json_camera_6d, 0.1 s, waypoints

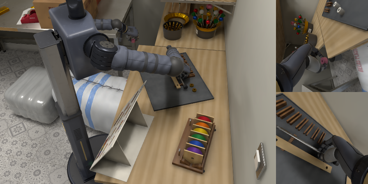R 270 -92 1714, -13 74 66, 96 -6 26, 5, tips 15 37 125, 23 57 126, 6 57 125, -10 42 57, -22 41 51. L -35 -375 1957, 0 31 95, -100 8 -3, 11, tips 16 -28 124, 16 -64 125, 6 -45 63, -10 -43 56, -22 -42 51. Base. Camera 1170, -4 -72 -69
{"right": {"position": [0.270, -0.092, 1.714], "rotation": [-0.230, -0.671, 0.705, 0.965, -0.063, 0.255], "gripper": 0.005, "thumb": [0.015, 0.037, 0.125], "index": [0.023, 0.057, 0.126], "middle": [0.006, 0.057, 0.125], "ring": [-0.010, 0.042, 0.057], "little": [-0.022, 0.041, 0.051]}, "left": {"position": [-0.035, -0.375, 1.957], "rotation": [0.088, 0.946, -0.311, -0.996, 0.084, -0.025], "gripper": 0.011, "thumb": [0.016, -0.028, 0.124], "index": [0.016, -0.064, 0.125], "middle": [0.006, -0.045, 0.063], "ring": [-0.010, -0.043, 0.056], "little": [-0.022, -0.042, 0.051]}, "base": [0.000, 0.000, 0.000]}

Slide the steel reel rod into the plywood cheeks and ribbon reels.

{"right": {"position": [0.268, -0.121, 1.690], "rotation": [-0.222, -0.673, 0.706, 0.967, -0.058, 0.249], "gripper": 0.000, "thumb": [0.017, 0.050, 0.121], "index": [0.023, 0.051, 0.123], "middle": [0.006, 0.052, 0.123], "ring": [-0.010, 0.043, 0.056], "little": [-0.021, 0.040, 0.052]}, "left": {"position": [-0.035, -0.375, 1.957], "rotation": [0.096, 0.945, -0.311, -0.995, 0.091, -0.031], "gripper": 0.000, "thumb": [0.016, -0.043, 0.120], "index": [0.018, -0.050, 0.121], "middle": [0.006, -0.045, 0.063], "ring": [-0.010, -0.043, 0.056], "little": [-0.021, -0.040, 0.052]}, "base": [0.000, 0.000, 0.000]}
